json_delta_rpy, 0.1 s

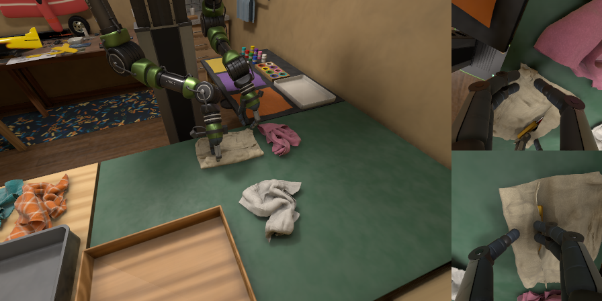R 438 63 34, 0 0 -100, -99 11 0, 22, tips 0 -20 145, 12 19 147, -12 19 147. L 322 248 53, 0 0 -100, 92 39 0, 22, tips 0 20 146, 12 -19 146, -12 -19 146. Base. Camera 985 -63 600, -69 21 -70, 32 95 -4

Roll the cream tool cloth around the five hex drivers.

{"right": {"position": {"x": -2.8, "y": 0.3, "z": 0.6}}}
